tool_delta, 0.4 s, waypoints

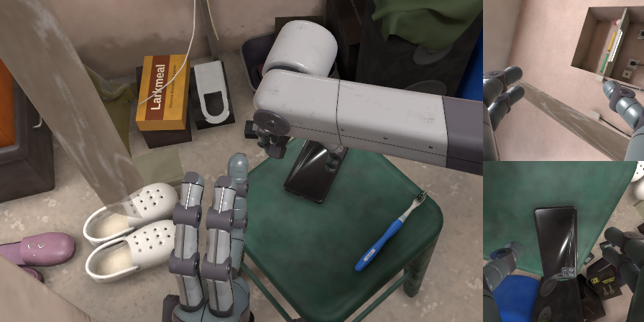R 20 774 437, -1 100 0, -89 -1 46, 86, tips 0 -52 145, 12 50 147, -12 50 147. L -50 382 192, 14 -61 78, 12 79 60, 85, tips 0 52 146, 12 -51 147, -12 -51 147. Camera 1322, -9 87 48, 100 10 0

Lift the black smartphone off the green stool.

R500498551500500500501t500499500i500500500m500500500 L499540469500500500501t500500500i500500500m500500500
